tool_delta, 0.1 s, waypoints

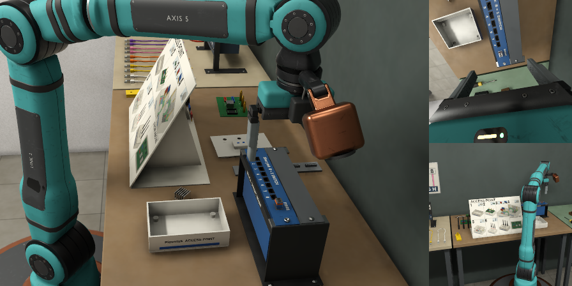R 142 403 664, 0 100 0, 99 0 15, 110. Base. Camera 660, 2 51 86, 100 -5 0

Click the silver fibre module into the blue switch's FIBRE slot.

done
